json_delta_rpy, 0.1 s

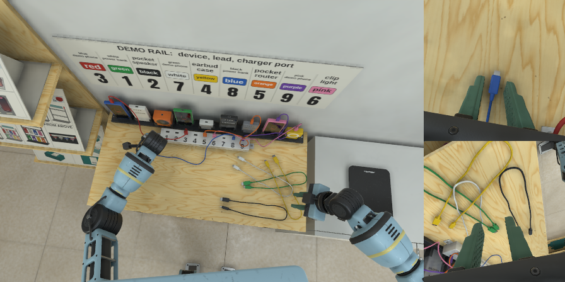R 461 -270 129, 8 42 -90, -98 18 0, 30. L 601 343 15, 2 43 -90, 100 -5 0, 28. Base. Camera 339 20 1123, 30 3 -95, 11 -99 0

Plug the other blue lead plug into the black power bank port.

{"left": {"grip": 0.00}}
